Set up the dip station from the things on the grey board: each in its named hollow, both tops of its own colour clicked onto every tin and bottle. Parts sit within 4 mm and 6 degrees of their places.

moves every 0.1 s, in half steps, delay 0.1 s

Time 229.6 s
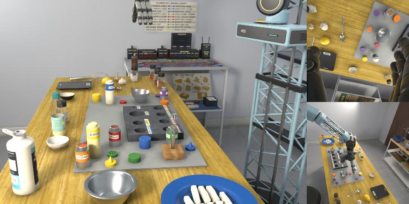C518 R483531715500600500539500408152t500408676i530590678m500590678r470590678e580406687

hold
B505500502
B518500508
B533500516
B545501522
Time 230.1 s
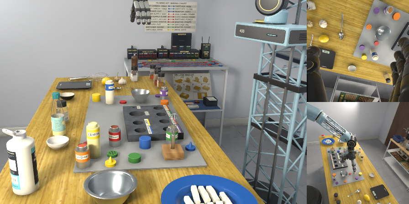C518 R480531713499600500540500408152t500408676i530590678m500590678r470590678e576405685

B550501525
R500498496 B547501522
B538501517
R505498505 B523500511
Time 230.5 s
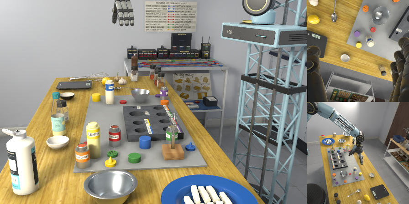C518 R455532688500600500547500412152t500408676i530590678m500590678r470590678e556406671

hold
hold
hold
hold
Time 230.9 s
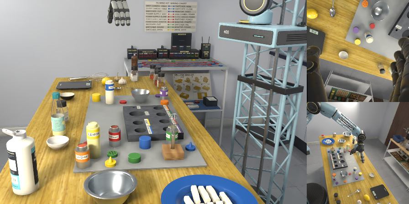C518 R452531686500600500548501412152t500408676i530590678m500590678r470590678e551406666

hold
hold
hold
hold
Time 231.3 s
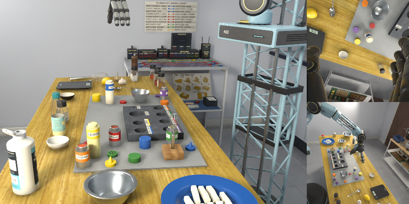C518 R452531685500600500548500412152t500408676i530590678m500590678r470590678e551406666

hold
Ri500502499r500502499
Ri500510495r500510495
Ri500520490r500520490
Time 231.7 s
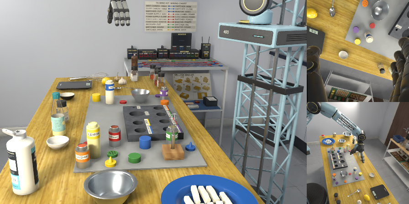C518 R452531685500600500548500412152t500408676i530591678m500590678r470591678e551406667

Ri500523487r500523487
Ri500525484r500525484
Ri500516489r500516489
Ri500511491r500511491
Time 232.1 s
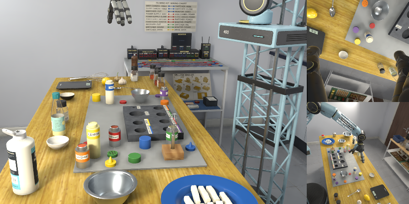C518 R452531685500600500548500412152t500407676i530614665m500590678r470614665e551406667

hold
hold
R502516500t500503500m500497500
R504534498t500507500i500503497m500494500r500503497
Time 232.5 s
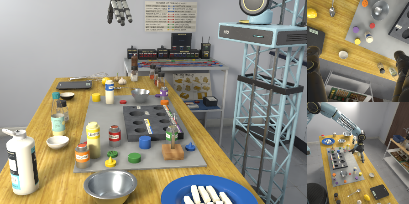C518 R452532685500600500548501412152t500407676i530622660m500590678r470622660e551406667

R515544492500504500500t500509500m500491500
R530548484500510500500t500510500m500490500
R545566476500514500500t500510499m500489499
R553588471500514500500t500509499m500496499
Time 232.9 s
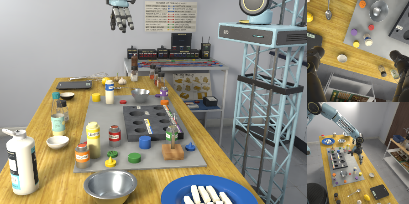C518 R456542683500600500544500410138t500418676i530621660m500579679r470621660e549406667

R555604471500514500500m500497500
R555608473500514500500t500499500m500498500
R555608473500516500500t500499500
R553608471500516500500t500497500
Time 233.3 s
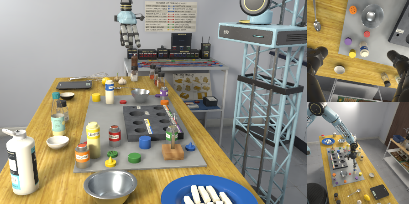C518 R468564677500600500533500406127t500423676i530621660m500574678r470621660e546409665

R549610474500514500500t500506501i500502498m500490501r500502498
R547612474500512500500t500501500i500504496m500499500r500504496
R545614476500512500500t500502500i500505496m500501500r500505496
R542614479500510500500
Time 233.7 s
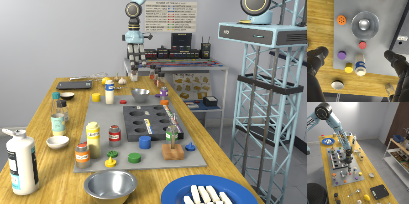C518 R479589671501600500523500403120t500425676i530620661m500569679r470620661e536418664

R536614482500508502500
R527608487500508502500i500501499r500501499
R517588492m500501500
R507564495
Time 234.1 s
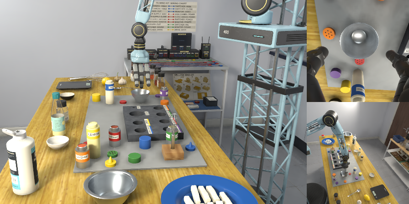C518 R485613668500600500516500401124t500425676i530625657m500572678r470625657e523433663

R504532498
R502508500
hold
hold
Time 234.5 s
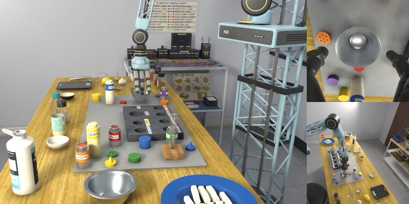C518 R486619667500600500516500401124t500425676i530625657m500572678r470625657e519439663

R498518496t500502500m500499500
R495534495t500505500m500496500
R498534496
R500522498500502500500m500496500
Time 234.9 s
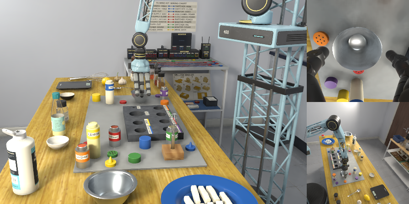C518 R485624667500600500517500401120t500427676i530625657m500570678r470625657e517443663

R502510500t500502500m500495500
R500502500t500502500
Rt500503500m500495500
Rt500503500m500495500
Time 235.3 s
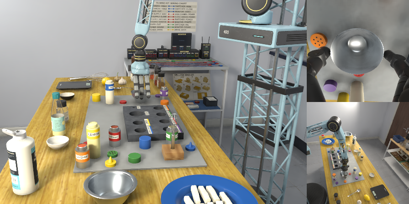C518 R485626667500600500516500401112t500430676i530625657m500565678r470625657e515445663

Rt500504500m500495500
Rm500495500
Rt500504500m500495500
Rt500504500m500495500
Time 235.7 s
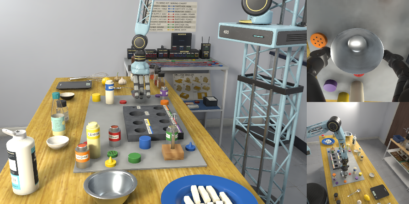C518 R485626667500600500516500401103t500433676i530625657m500560678r470625657e515445663

Rt500504500m500495500
Rt500504500m500495500
Rt500501500m500497500
Rt500504500i500497503m500493500r500497503
Rt500507501i500493506m500488500r500493506
Rt500508501i500493506m500487500r500493506
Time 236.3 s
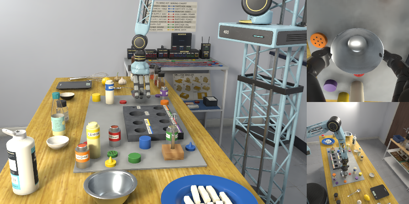C518 R485626667500600500516500401098t500436676i530624657m500556678r470624657e515445663

R500496498t500510500i500492506m500486499r500492506
R501478494500498500500i500492506m500486499r500492506
R500460482500496500500i500492506r500492506
R500450450500492500500i500492505r500492505e515456456
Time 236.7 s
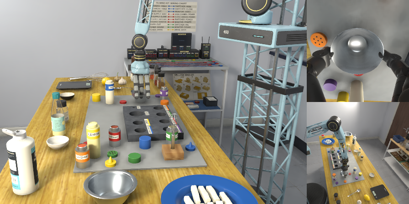C518 R485624666500600500516500401095t500437676i530615665m500556678r470615665e516443662

R502452415500488500500i500492505r500492505e512456430
R501460389500484500500i500493504r500493504e508464414
R499470377500482500500i500492504r500492504e505474407
R499476375500482498500e505480405
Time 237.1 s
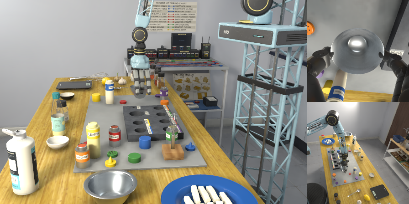C518 R485614650500600500524500403095t500437676i530606671m500556678r470606671e519434649

R501482373500482498500i500494503r500494503
R498486371500480500500i500494503r500494503
R499492373500480500500
R500502383500482500500
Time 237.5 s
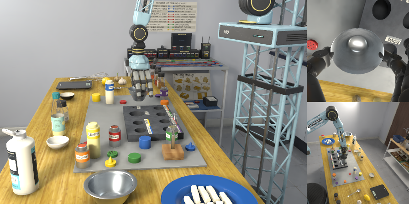C518 R485610623500600500538500407095t500437676i530598675m500556678r470598675e520431628

R502514397498486500500
R499528430498490500500
R500536464500494500500
R500526486
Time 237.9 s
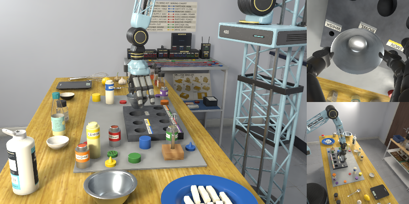C518 R484612602500600500547500412095t500437676i530595676m500556678r470595676e519434613

hold
hold
hold
R498504498
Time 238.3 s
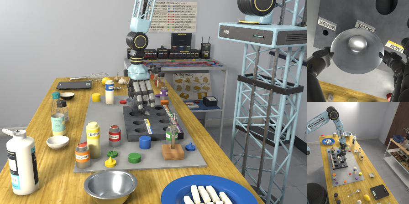C518 R485616599500600500549500413095t500437676i530595676m500556678r470595676e518437611

R496510497t500507500i500499500m500488499r500499500
R498516498t500506500m500489499
R500516500t500505501i500501499m500490500r500501499
R500520500t500504501i500503499r500503499
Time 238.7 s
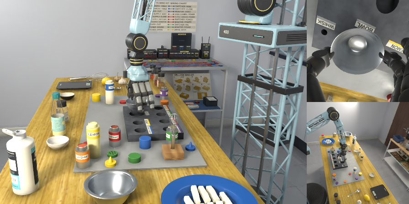C518 R484618599500600500549500413094t500438675i530594676m500556678r470594676e517439610

R500522500i500505498m500491500r500505498
R500520500i500505498m500492500r500505498
R500514500t500505500i500504498m500493500r500504498
Ri500504498r500504498
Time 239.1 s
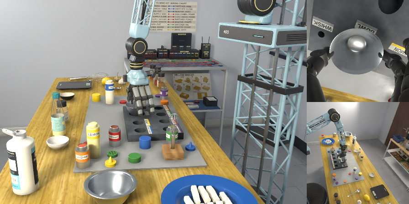C518 R484623599500600500549500413094t500437676i530599675m500555678r470599675e515443610

Rt500504500
Ri500503498r500503498
hold
R500500500t500504500m500495500
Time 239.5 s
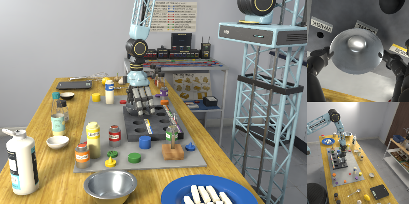C518 R484624599500600500549500413095t500437676i530602673m500555678r470602673e515444610

Rt500502500i500500501m500498500r500500501
R500498500t500501500i500499501m500499500r500499501
Rt500499500m500499500
Rt500498501m500499500
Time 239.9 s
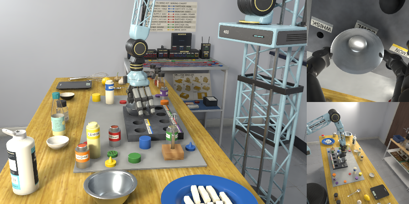C518 R484624599500600500549500413097t500436676i530604672m500556678r470604672e515444610

Rt500498501m500501500
R500496500t500498501m500503500
R500484500t500491501i500507496m500510500r500507496
R500470500t500489500i500515491m500513500r500515491
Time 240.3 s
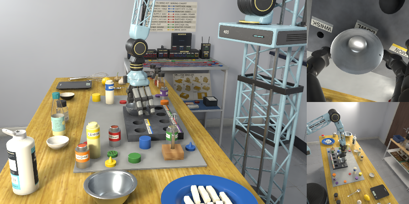C518 R484623599500600500549500413100t500434677i530602673m500557678r470602673e515443610

R500460500t500489500i500516489m500513500r500516489
R500460500t500491499i500512491r500512491
R500476500t500495499
Ri500506495r500506495
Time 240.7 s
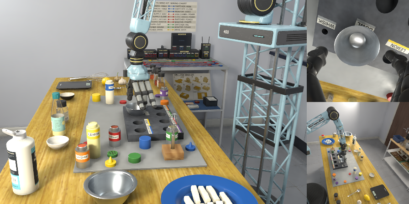C518 R484616599500600500549500413126t500422677i530615665m500572679r470616665e518437611

Rt500501499i500504497r500504497
Rt500502499i500505496r500505496
R500496500t500504500i500507494m500499500r500507494
R496478486500498500500t500507500m500496500
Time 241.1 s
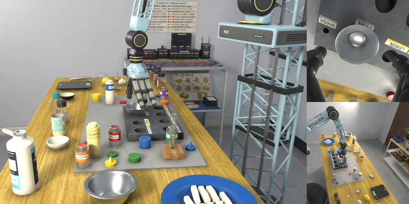C518 R484615598500600500549500413128t500422676i530619662m500573678r470619662e519436611

R490460467500494500500t500510500m500492500
R478452434500488500500t500511500m500490500e524476469
R466458401500484500500t500509500m500489500e522488451
R457468380500482500500t500507500m500489500e515504442
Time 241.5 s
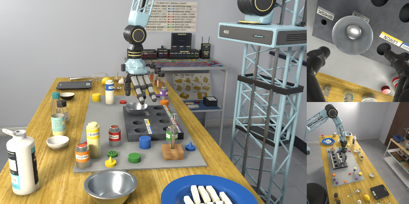C518 R481608591500600500553500415112t500430676i530624657m500566678r470624657e522432609

R456478374500482500500t500506500m500489500
R456484374500482500500t500506500m500489500
R456490374500480500500t500508500m500490499
R454492373500480500500t500509500m500495500
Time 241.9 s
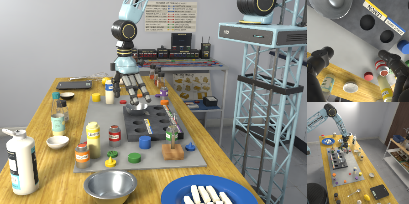C518 R472602565500600500564500423092t500437676i530625657m500553678r470625657e524435596

R456494372500482500500t500509500m500496499
R456496372498482502500t500509500m500498499
R456498372498480502500t500500499m500498500
R454502375498480502500t500501500i500498501m500494499r500498501
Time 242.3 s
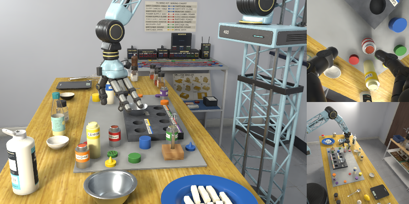C518 R462601537501600500574500433077t500447676i530625657m500546677r470625657e522446584

R454506375498480500500t500501500i500500499m500500499r500500499
R459510380498482500500t500505499i500501499m500501499r500501499
R462516388498484502500t500502500m500502500
R466526403498486502500t500503500i500499502m500496500r500499502
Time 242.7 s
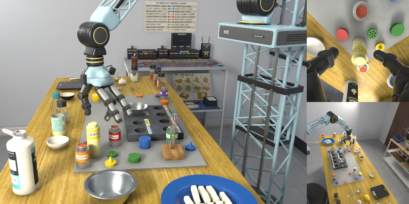C518 R452602510501600500583499445073t500448676i530624657m500544676r470624657e520464573

R470536419498488502500i500499501m500501500r500499501
R474542433498490502500t500503500m500498501
R482548450498492502500t500502499i500501499m500502500r500501499
R490552471i500503497r500503497
